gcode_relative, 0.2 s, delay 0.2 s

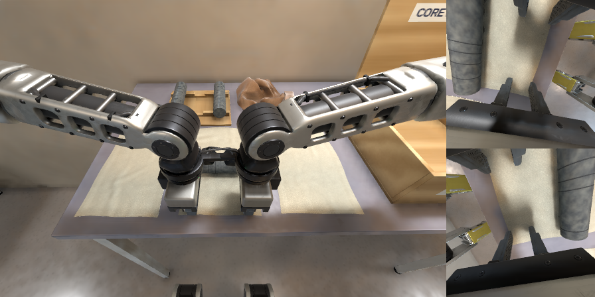R 299 -55 18, 0 0 -100, 100 -1 0, 34. L 299 66 18, 0 0 -100, -100 2 0, 35. Base. Head 0 49. Camera 118 0 398, 66 0 -75, 0 -100 0

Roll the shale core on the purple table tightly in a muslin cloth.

T1 G91 G1 X0.0 Y0.0 Z-3.2
T2 G91 G1 X0.0 Y-0.2 Z-3.2
